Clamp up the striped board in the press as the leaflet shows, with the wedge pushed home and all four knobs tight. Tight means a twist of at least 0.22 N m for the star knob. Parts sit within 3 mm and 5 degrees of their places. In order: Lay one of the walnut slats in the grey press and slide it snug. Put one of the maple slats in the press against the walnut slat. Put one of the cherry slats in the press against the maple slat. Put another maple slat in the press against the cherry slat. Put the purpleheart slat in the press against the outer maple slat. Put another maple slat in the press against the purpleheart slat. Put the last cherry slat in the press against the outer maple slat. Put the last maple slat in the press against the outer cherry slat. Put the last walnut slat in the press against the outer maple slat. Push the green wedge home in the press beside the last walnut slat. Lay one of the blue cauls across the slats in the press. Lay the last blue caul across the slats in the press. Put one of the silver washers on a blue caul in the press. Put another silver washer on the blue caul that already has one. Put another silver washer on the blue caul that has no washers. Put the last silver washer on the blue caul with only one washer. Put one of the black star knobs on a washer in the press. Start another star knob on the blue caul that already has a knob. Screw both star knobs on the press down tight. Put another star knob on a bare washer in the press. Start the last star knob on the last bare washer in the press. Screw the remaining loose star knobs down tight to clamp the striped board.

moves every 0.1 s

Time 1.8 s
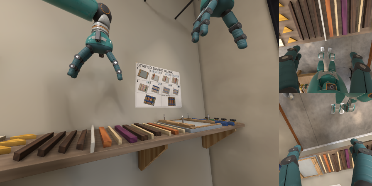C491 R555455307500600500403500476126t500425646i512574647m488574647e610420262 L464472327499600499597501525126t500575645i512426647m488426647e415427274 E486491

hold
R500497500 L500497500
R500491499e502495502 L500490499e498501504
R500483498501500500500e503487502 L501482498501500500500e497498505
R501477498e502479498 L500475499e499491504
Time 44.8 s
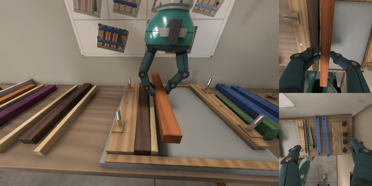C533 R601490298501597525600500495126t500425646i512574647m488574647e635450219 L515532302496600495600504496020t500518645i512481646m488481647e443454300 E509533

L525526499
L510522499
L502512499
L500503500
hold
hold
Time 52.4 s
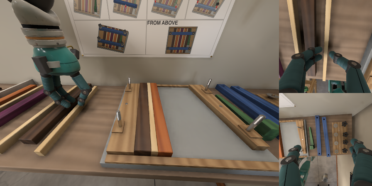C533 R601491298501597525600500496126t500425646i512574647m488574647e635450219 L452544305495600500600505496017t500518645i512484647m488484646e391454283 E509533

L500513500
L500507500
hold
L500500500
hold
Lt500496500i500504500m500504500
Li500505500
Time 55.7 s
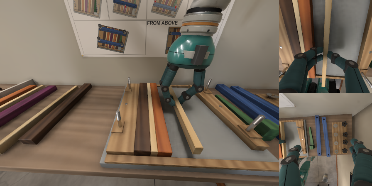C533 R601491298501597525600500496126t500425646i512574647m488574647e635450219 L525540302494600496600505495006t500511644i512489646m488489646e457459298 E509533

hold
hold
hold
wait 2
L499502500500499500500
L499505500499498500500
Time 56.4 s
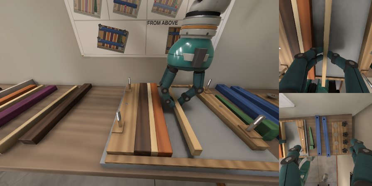C533 R601491298501597525600500496126t500425646i512574647m488574647e635450219 L525540302495600497600505496006t500511644i512489646m488489646e457459298 E509533

L499506501
L500504501
L500503502501500500500
L500502503
L500502502501500500500
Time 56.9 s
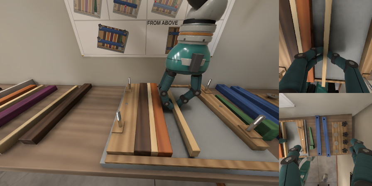C533 R601491298501597525600500496126t500425646i512574647m488574647e635450219 L525542303495600496600505497006t500511644i512489646m488489646e457461298 E509533

L500503500502500500500
L500504499503500500500
L500503499
hold
hold
Lt500477487i500520490m500520490
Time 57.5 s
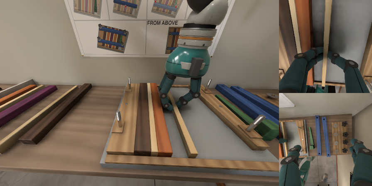C533 R601491298501597525600500496126t500425646i512574647m488574647e635450219 L525544303495600499600505497006t500511644i512489646m488489646e457461298 E509533

Lt500492496i500507497m500507497
Lt500501500i500499500m500499500
L500501500t500502500i500498500m500498500
Lt500502500i500497500m500497500
hold
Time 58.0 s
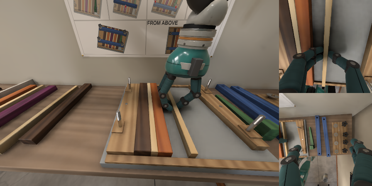C533 R601491298501597525600500496126t500425646i512574647m488574647e635450219 L525544303495600499600505497012t500515645i512486646m488486646e457461298 E509533

hold
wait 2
L501499500501500502500
L501498500501500506500i500499500m500499500
L502498500501500511500t500501500
L503498500501500515500i500499500m500499500
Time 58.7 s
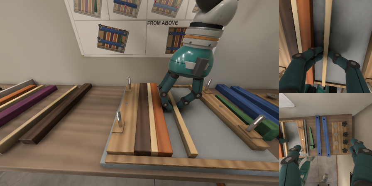C533 R601491298501597525600500496126t500425646i512574647m488574647e635450219 L525543303486599500599514497014t500515645i512485646m488485646e463460297 E509533

L503498499500500516500t500502500i500499500
L501498500500500514500m500499500
L492498501501500510500t500501501
L483499501501500505500
L479500501
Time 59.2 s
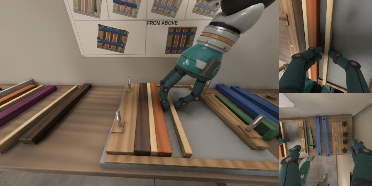C533 R601491298501597525600500496126t500425646i512574647m488574647e635450219 L523542303466594501594534498017t500517645i512484647m488484646e472460294 E509533

L481500500
L487501500
L493502501i500492503m500492503
L499500501i500489505m500489505
L502496500i500487505m500488505
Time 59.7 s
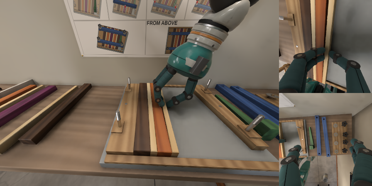C533 R601491298501597525600500496126t500425646i512574647m488574647e635450219 L517541303466594501594534498013t500517646i512488645m488487645e468459295 E509533

L504490499i500492503m500491504e505491498
L503485500i500500499m500499500
L502489500m500503499
Li500503499
L500500500m500502499
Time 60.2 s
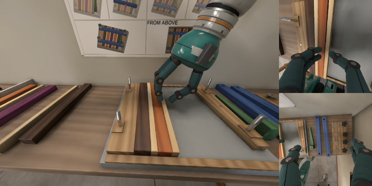C533 R601490298501597525600500496126t500425646i512574647m488574647e635450219 L519536303466594501594534498018t500517646i512483647m488483647e469455295 E509533

Li500501500
L498500500t500504500i500497500m500497500
L491500500t500509500i500491500m500491500
L481500501
L467499502
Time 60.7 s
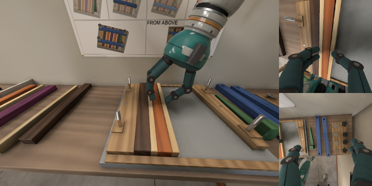C533 R601490298501597525600500496126t500425646i512574647m488574647e635450219 L513536303466594501594534498032t500525646i512476647m488476647e465454296 E509533

L455499502
L448499502
L446499502
L446499502
L446499501
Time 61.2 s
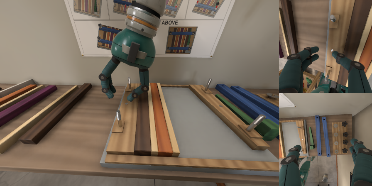C533 R601490298501597525600500496126t500425646i512574647m488574647e635450219 L485536304466594501594534498035t500526646i512475647m488474647e440449299 E509533

L446499502
L446498502e454490491
L446498502500500501500
L447498502
L447499502
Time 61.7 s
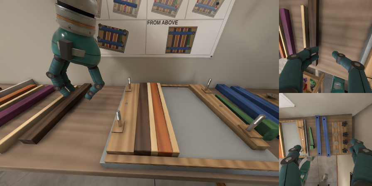C533 R601490298501597525600500496126t500425646i512574647m488574647e635450219 L458535304466594501594534498035t500526646i512475647m488474647e413445293 E509533

L446499502
L447499502
L446499502e459495472
L446499502500500500500e460494468
L448499502500500498500e461497465
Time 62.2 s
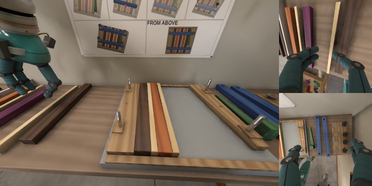C533 R601491298501597525600500496126t500425646i512574647m488574647e635450219 L426534305467594501594533498035t500526646i512475647m488474647e389443278 E509533

L451502501500500493500e461501460
L457504502500501487500
L465505502499501484500
L474506501499501484500
L483504501500500487500
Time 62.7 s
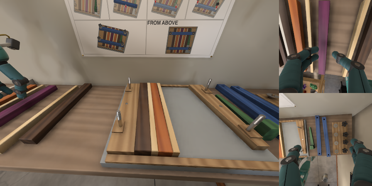C533 R601490298501597525600500496126t500425646i512574647m488574647e635450219 L408537305491600500600509497035t500526646i512475647m488474647e371444256 E509533

L489502501500500491500
L494501501
hold
hold
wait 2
L500506499
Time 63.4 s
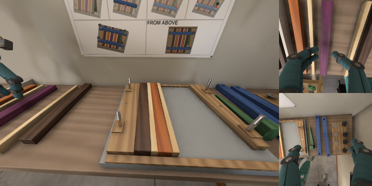C533 R601490298501597525600500496126t500425646i512574647m488574647e635450219 L406537306497600500600503497035t500526646i512475647m488474647e369444252 E509533

L499512499
L498518499500501499500
L498520499
L499518500501500500500
L500514500
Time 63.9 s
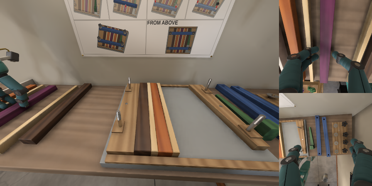C533 R601490298501597525600500496126t500425646i512574647m488574647e635450219 L405545305497600500600503496035t500526646i512475647m488474647e370447255 E509533

L500507500
hold
L500500500
hold
Lt500495500i500504500m500505500
Lt500494500i500505500m500506500
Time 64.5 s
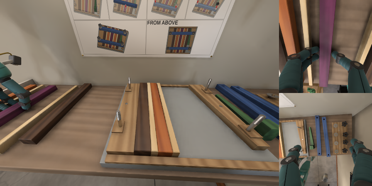C533 R601490298501597525600500496126t500425646i512574647m488574647e635450219 L405548305497600500600503496031t500524646i512476647m488476647e370447255 E509533

Lt500494500i500505500
Lt500499500i500501500m500501500
Lt500490496i500507497m500508497
Lt500482492i500514495m500514495
L500499500t500479491i500516494m500517494
L500491500
L503481500t500479491i500517494m500518494
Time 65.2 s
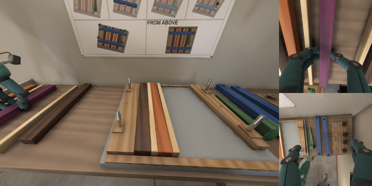C533 R601490298501597525600500496126t500425646i512574647m488574647e635450219 L405547305497600500600503496025t500520645i512479646m488479647e370447255 E509533

L516473499
L531470499499500500500
L544476499e513491519
L552484498499500500500e519492528
L554488498499500500500e523494532
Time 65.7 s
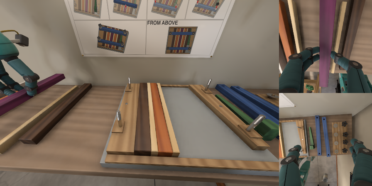C533 R601490298501597525600500496126t500425646i512574647m488574647e635450219 L420535305497600500600503496024t500520645i512479646m488479647e374443260 E509533

L554488498e526495533
L555488498499500499500e530494533
L554489497e533494532
L554487498499500500500e537493531
L554488498498500500500e540495530
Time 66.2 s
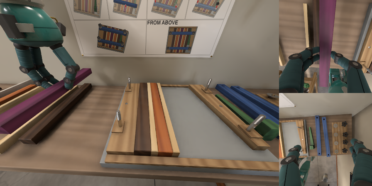C533 R601490298501597525600500495126t500425646i512574647m488574647e635450219 L452528304497600498600503496024t500520645i512479646m488479647e391439278 E509533

L555488498e542494527
L554489498e543495524
L554490498e544496521
L555491498499500499500e547497518
L555495497e549499516
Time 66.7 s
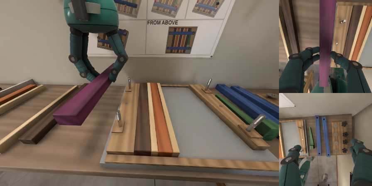C533 R601490298501597525600500495126t500425646i512574647m488574647e635450219 L481522303497600497600503496024t500520645i512479646m488479647e415437291 E509533

L554499497
L553505498
L553509498
L552517498
L551521498
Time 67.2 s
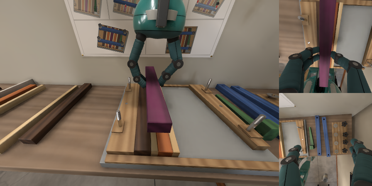C533 R601490298501597525600500495126t500425646i512574647m488574647e635450219 L510526302497600496600503496024t500520645i512479646m488479647e442442297 E509533

L549523498
L544524498e545519496
L528523499
L512519500
L502512501
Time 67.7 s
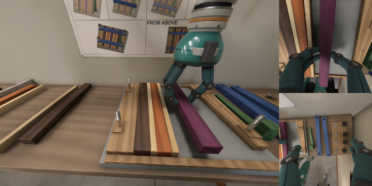C533 R601490298501597525600500496126t500425646i512574647m488574647e635450219 L529538302497600496600503496024t500520645i512479646m488479647e462452296 E509533

hold
hold
hold
hold
hold
L500502500
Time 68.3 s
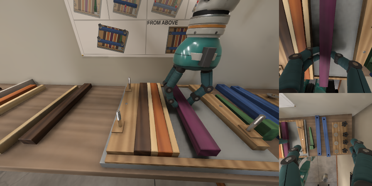C533 R601490298501597525600500496126t500425646i512574647m488574647e635450219 L529540302497600497600503496024t500520645i512479646m488479647e462453297 E509533

L500504500
L500505501
L500504501
L500503502501500500500
L500501503
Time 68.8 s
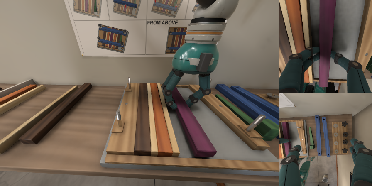C533 R601490298501597525600500496126t500425646i512574647m488574647e635450219 L529542303497600497600503496024t500520645i512479646m488479647e462454297 E509533

L500501502501500500500
L500503500502500500500
L500504499503500500500
L500503499
L500501499501500500500
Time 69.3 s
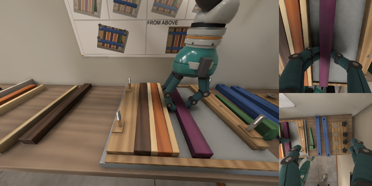C533 R601490298501597525600500496126t500425646i512574647m488574647e635450219 L529543303497600501600503496024t500520645i512479646m488479647e463454296 E509533

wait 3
L500500500t500489496i500508497m500509497
Lt500501500i500501500m500501500
Lt500501500i500499500m500499500
Lt500502500i500497500m500497500
Lt500502500i500496500m500496500
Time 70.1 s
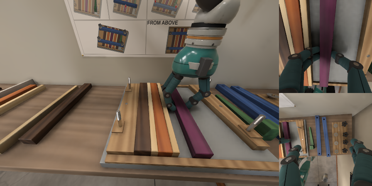C533 R601490298501597525600500496126t500425646i512574647m488574647e635450219 L529543303497600501600503496029t500523645i512477646m488477647e463454296 E509533

Li500497500m500497500
Li500499500
Lt500502500
L500500500500500502500
L501499500500500504500
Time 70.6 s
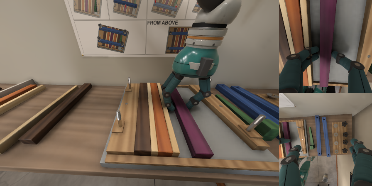C533 R601490298501597525600500496126t500425646i512574647m488574647e635450219 L529543303495600501600505496034t500526645i512475646m488474647e463454296 E509533

L502498500500500508500t500501500
L502496500501500512500
L499496500501500512500
L491498500501500509500
L485499501
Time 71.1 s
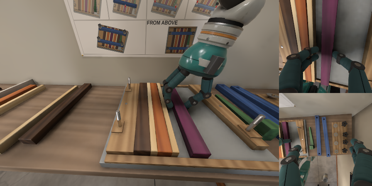C533 R601490298501597525600500496126t500425646i512574647m488574647e635450219 L526542303478598502598522496035t500527645i512475646m488474647e472454293 E509533

L481500501500500502500
L485500501
L490502501i500496501
L497501500i500494502m500491502
L503497500i500495502m500490503
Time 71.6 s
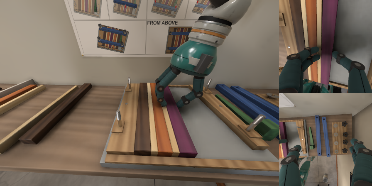C533 R601491298501597525600500496126t500425646i512574647m488574647e635450219 L522541303477597502597523496033t500527645i512475646m488478645e468452294 E509533

L506492500i500498501m500492502
L505486500i500501500m500498501
L502487499m500502499
hold
hold
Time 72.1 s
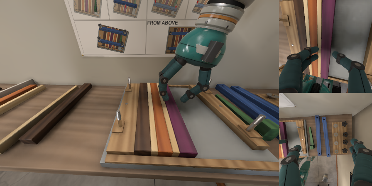C533 R601490298501597525600500496126t500425646i512574647m488574647e635450219 L524536303477597502597523496036t500527645i512474647m488474646e469450294 E509533

Lm500501500
hold
L496500500t500495500i500506500m500508500
L488500501m500505500
L475499502t500495500i500506500m500505500
L461499502t500495500i500505500m500505500
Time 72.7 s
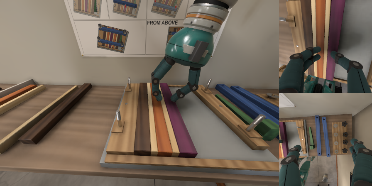C533 R601490298501597525600500496126t500425646i512574647m488574647e635450219 L516536303477597502597523496025t500521645i512481647m488480646e464448295 E509533

L452499502t500496499i500503499m500503500e458485507
L449499503t500487495i500510496m500510497
L448499503t500497499i500503499m500502499
L448499502t500492497i500507498m500506498
L447499502t500502502i500499501m500499501
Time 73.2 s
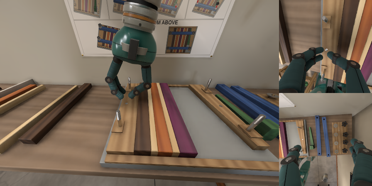C533 R601490298501597525600500496126t500425646i512574647m488574647e635450219 L488535304478597502597522496007t500512643i512488645m488487645e439442297 E509533

L447499503t500505503i500496502m500497502
L448499503t500506503e454492490
L448499503e455492487
L448499503e455494485
L448500502e455497483
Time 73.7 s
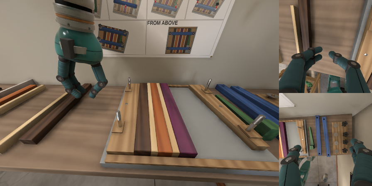C533 R601491298501597525600500496126t500425646i512574647m488574647e635450219 L460535305478598501597522496017t500517646i512484647m488484647e414438291 E509533

L448498503e456497479
L448498503e456496475
L448499502e460499474
L449499503e462501472
L449499504e464502470
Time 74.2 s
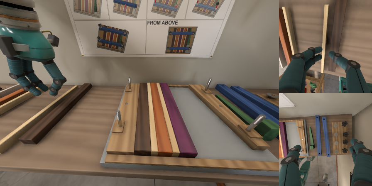C533 R601490298501597525600500496126t500425646i512574647m488574647e635450219 L432534306478598501597522496017t500517646i512484647m488484647e391438277 E509533

L447499503e466502468
L447500502500500500500e468505467
L447500503501500498500e470505464
L449502503500500495500
L449506503499500491500
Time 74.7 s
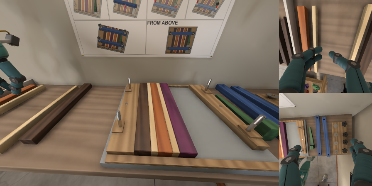C533 R601490298501597525600500496126t500425646i512574647m488574647e635450219 L407534307482598501598518496017t500517646i512484647m488484647e374440258 E509533

L457508502499500490500
L470506502500500491500
L483503501500500494500
hold
hold
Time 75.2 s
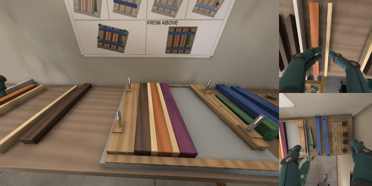C533 R601490298501597525600500496126t500425646i512574647m488574647e635450219 L393537308496600500600504496017t500517646i512484647m488484647e368443248 E509533

hold
hold
hold
L501506499
L503512498
L503518497
